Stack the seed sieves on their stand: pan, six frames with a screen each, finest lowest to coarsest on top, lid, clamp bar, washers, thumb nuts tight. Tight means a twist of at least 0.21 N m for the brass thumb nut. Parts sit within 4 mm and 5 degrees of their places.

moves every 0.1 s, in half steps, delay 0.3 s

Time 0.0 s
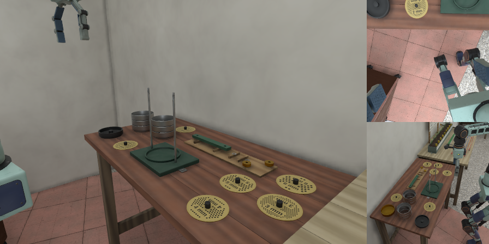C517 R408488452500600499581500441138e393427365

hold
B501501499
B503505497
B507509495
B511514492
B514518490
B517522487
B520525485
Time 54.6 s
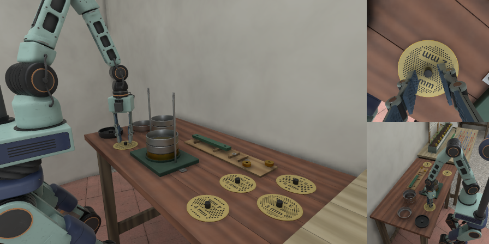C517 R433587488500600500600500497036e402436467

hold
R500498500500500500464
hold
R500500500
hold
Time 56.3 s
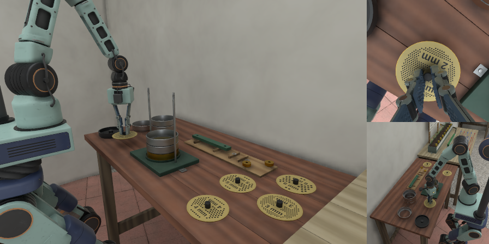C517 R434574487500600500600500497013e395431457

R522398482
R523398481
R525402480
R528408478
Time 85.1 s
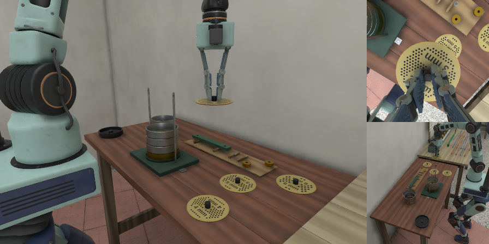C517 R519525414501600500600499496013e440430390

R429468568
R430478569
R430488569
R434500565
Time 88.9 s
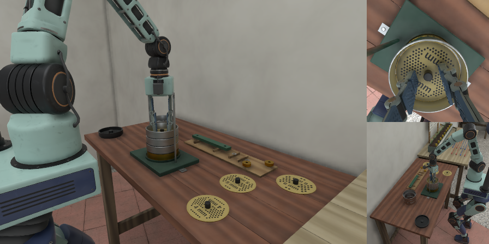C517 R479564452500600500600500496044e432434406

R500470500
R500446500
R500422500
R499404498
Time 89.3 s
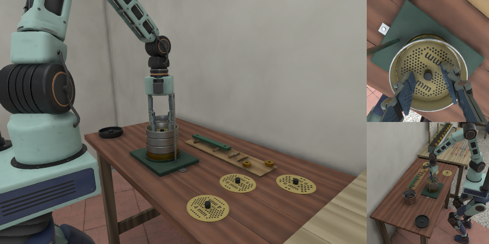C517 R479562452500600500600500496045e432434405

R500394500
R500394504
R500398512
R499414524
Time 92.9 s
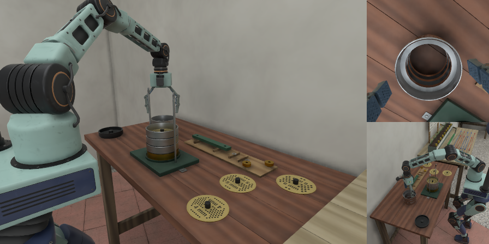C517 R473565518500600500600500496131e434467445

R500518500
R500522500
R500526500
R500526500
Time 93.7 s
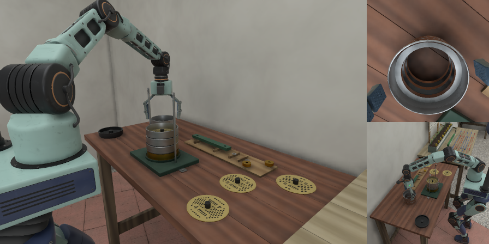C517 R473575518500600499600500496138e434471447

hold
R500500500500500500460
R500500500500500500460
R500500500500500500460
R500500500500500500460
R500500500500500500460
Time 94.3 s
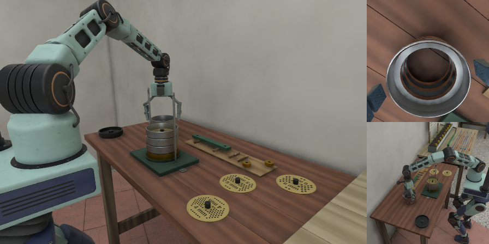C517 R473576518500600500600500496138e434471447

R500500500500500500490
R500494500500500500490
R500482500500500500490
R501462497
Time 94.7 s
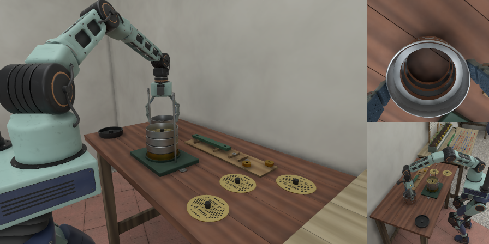C517 R473576518500600500600500496119e434471447

R500440493e490472485
R500420481e486458473
R501408464
R504402450
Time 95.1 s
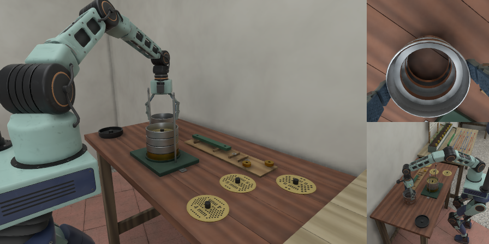C517 R473572518500600500600500496119e434469446

R506404445
R505408443
R503408441
R503412437
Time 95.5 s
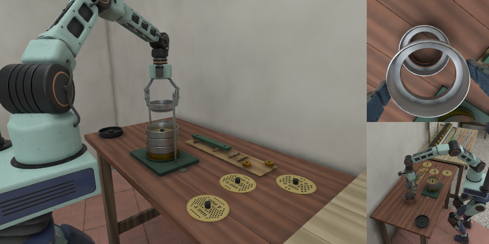C517 R474552511500600501600500496119e432457437

R504418431e488454439
R506428426
R505440424
R508452422
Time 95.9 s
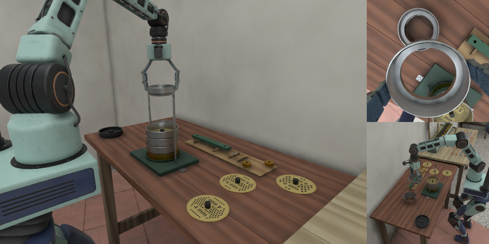C517 R475532498500600501600500496119e430444424

R508462418
R507472413
R505482410
R506498411
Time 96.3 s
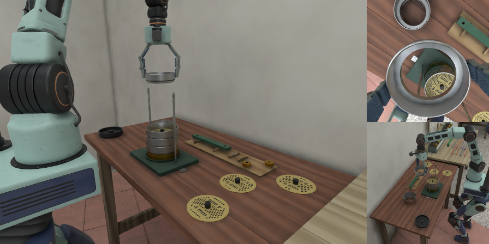C517 R476518481500600500600500496119e429435408

R507512420
R505534440
R502556458
R501576478
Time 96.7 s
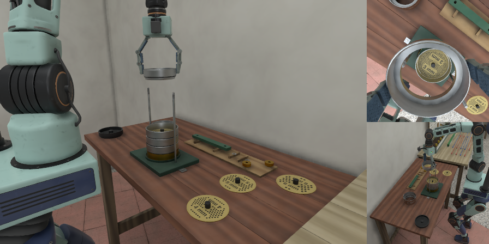C517 R478515462500600501600500497119e429429390

R500594493
R500600500
R500596500e498512550
R500576500
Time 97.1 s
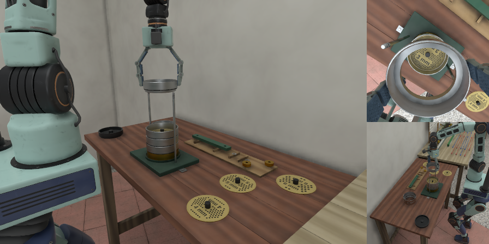C517 R479526452500600500600500497119e430428385

R498550501
R500526500
hold
R500500500
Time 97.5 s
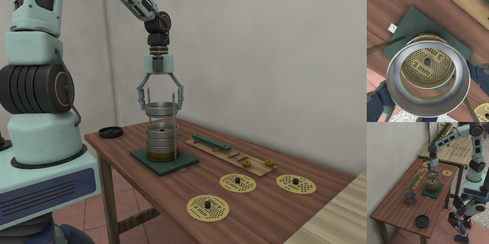C517 R479547452500600499600500496119e430430396

hold
hold
R498510501
R498522501
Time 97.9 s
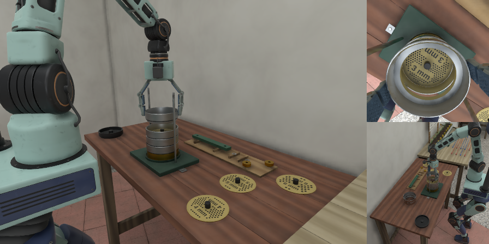C517 R479550452500600500600500496119e430431398

R497532499
R497534499
R500526500
R500516500
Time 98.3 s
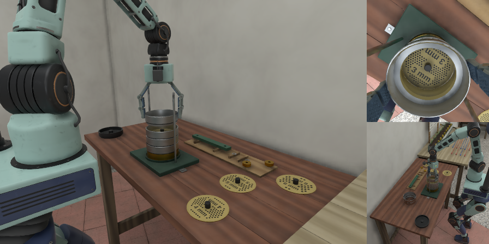C517 R479554452500600500600500496119e430431399

R500510500
hold
R500500500
hold
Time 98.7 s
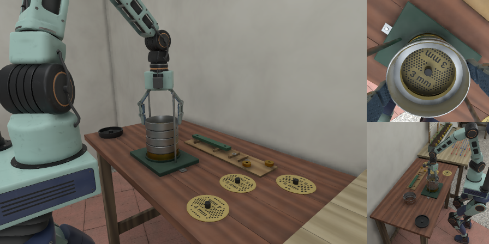C517 R479559452500600500600500496119e431433403

R500500500500500500519
hold
hold
hold
R500498500
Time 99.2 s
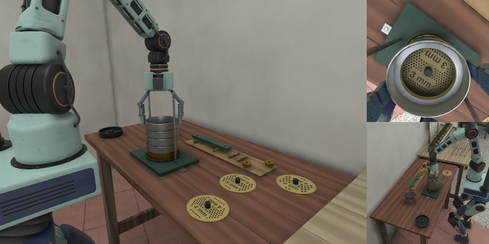C517 R479559452500600500600500496125e431433404

R501488497
R504478491
R514472470
R524474445
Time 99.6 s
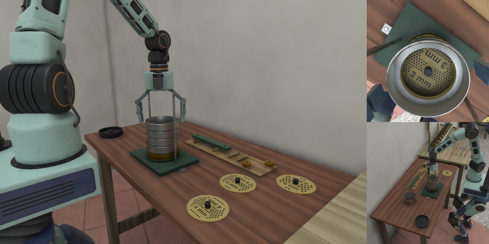C517 R479559452500600499600500496138e431433403

R536486421
R543502410
R546512403
R544514404
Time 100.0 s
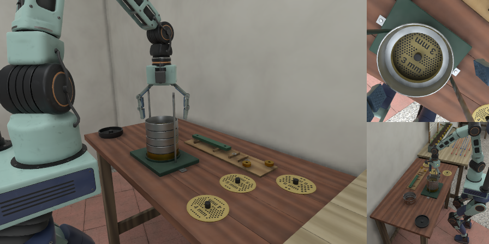C517 R483553443500600500600500496138e431430396

R545516401
R543516403e513500494
R546518403499500498500
R546520403
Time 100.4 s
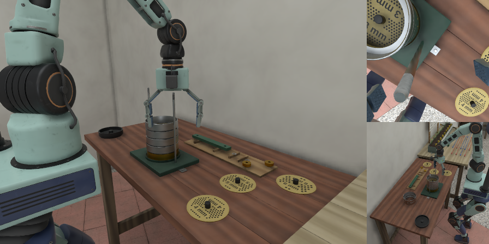C517 R493556422500600500600500496138e435429388

R546520403
R544520404
R544520404
R542522412
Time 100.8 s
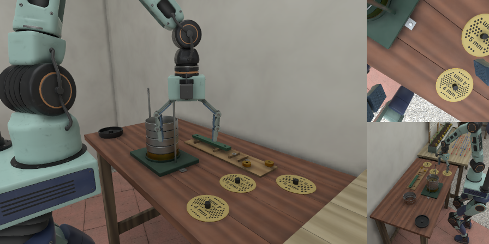C517 R503560400500600501600500497138e439429388

R531534433
R520546457
R512544478
R505532492
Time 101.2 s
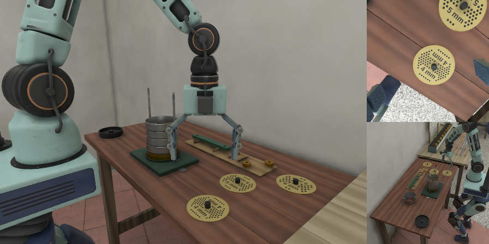C517 R513565381499600501600501496138e450432389

R500516500
hold
hold
hold
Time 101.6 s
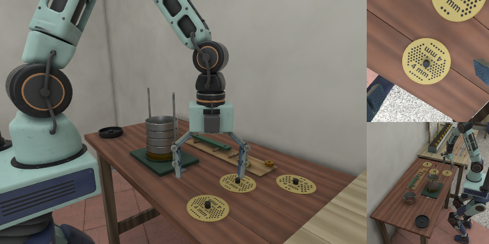C517 R515573376500600500600500496138e459436392

R498506501500500500460
R497514502500500500460
R496518500500500500460
R497520499500500500460
R497520499500500500460e514510510
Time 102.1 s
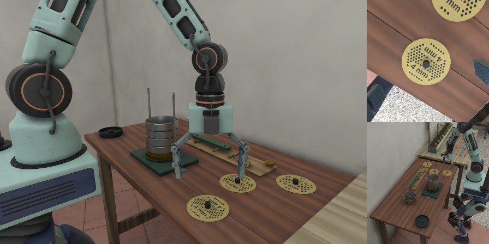C517 R514574377500600500600500496138e460436392

R498520501500500500460
R498520501500500500460
R500522500500500500460
R500532500
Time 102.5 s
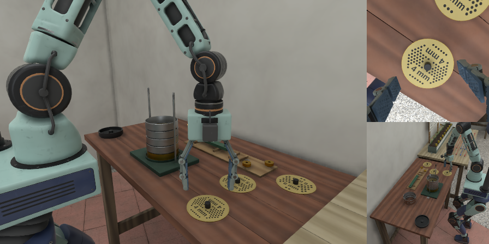C517 R514578377500600500600500496090e463438394

R500540500
R500534500
R500522500
R500510500
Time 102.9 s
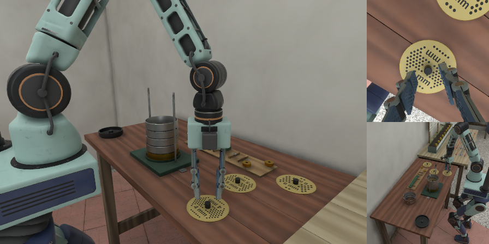C517 R514584377500600500600500497036e467441394

R500504500
hold
hold
R500500500500500500464
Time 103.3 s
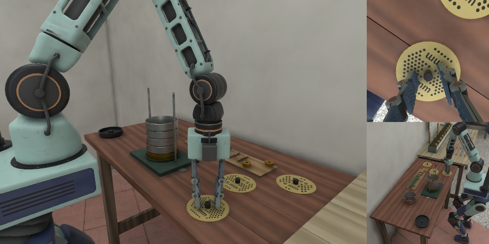C517 R514589377500600500600500497036e472443394

hold
hold
hold
hold
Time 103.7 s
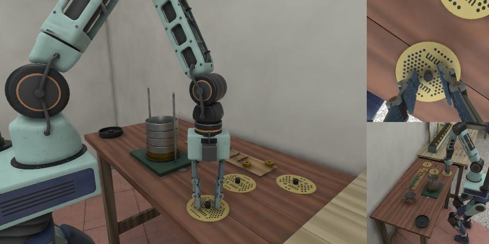C517 R513589377500600500600500497031e472444394

hold
R500498500
R500488500
R500474500
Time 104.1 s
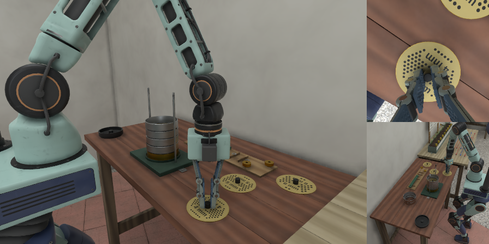C517 R513589377500600500600500497013e472444394

R498454504
R495434510
R486418527e420462500
R480412543e410460492
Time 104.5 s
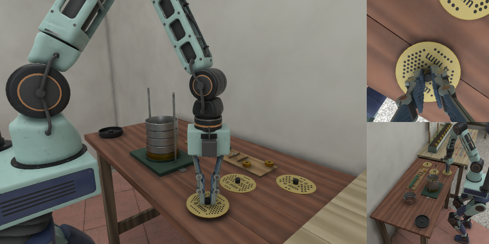C517 R514585377500600500600500496013e470442394

R476410553e408462477
R474412556
R473414559
R474414556
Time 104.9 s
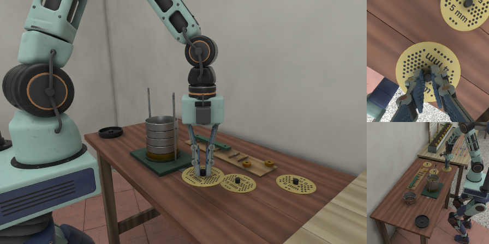C517 R510567384501600500600499497013e453434392

R475412558
R473412559
R473414559
R473414559
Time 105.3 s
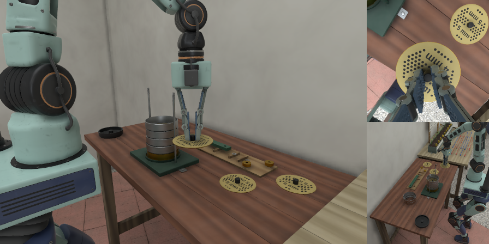C517 R504548396501600500600499497013e436427379

R472418565
R470422568
R468430574
R466438578
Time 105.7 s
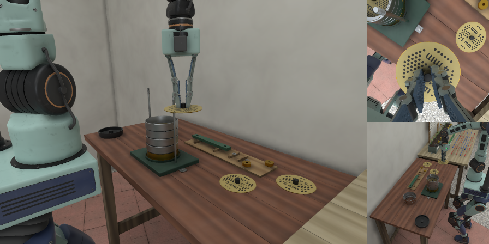C517 R498529409501600500600499497013e430426365

R465452581
R465466581
R466482578
R467494575
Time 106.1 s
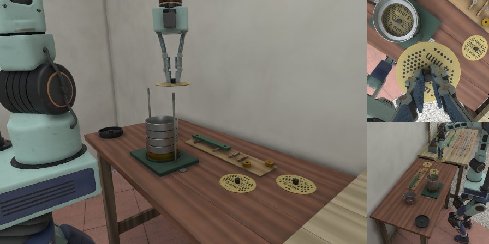C517 R491514425500600499600500497013e429426364

R470512566
R476530555
R483548541
R487566532
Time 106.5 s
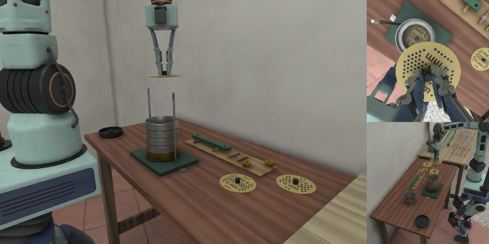C517 R483511442500600499600500497013e430426373

R490584522
R494596513
R499594506
R500584500e502508541
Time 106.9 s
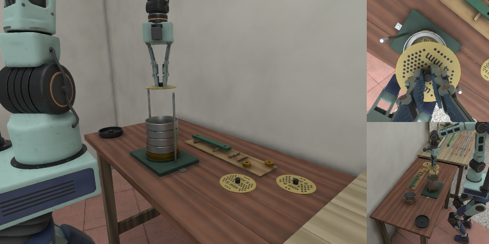C517 R480523451500600499600500497013e430427381

R500562500
R498536501
R502514499
R501504497
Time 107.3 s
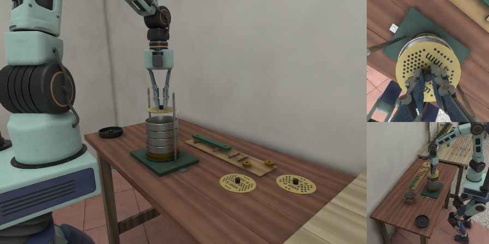C517 R479543452500600499600500497013e431429391

hold
hold
R498510501
R496524500
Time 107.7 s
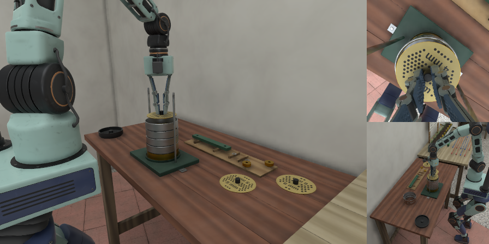C517 R479546452500600500600500497013e432429394

R496538500
R500544500
R500536500
R500522500
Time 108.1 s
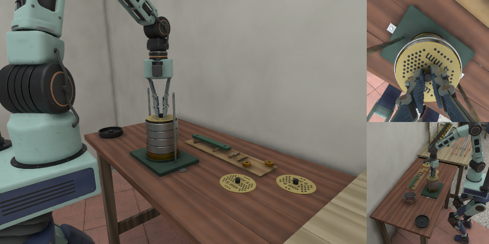C517 R478550452500600500600500497013e432430395

R500508500
hold
hold
R499500498500500500531
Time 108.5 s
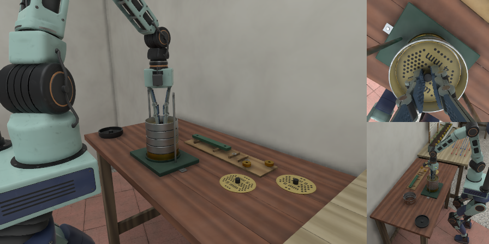C517 R478557452500600500600500497013e433432400

hold
R500500500
hold
hold
hold
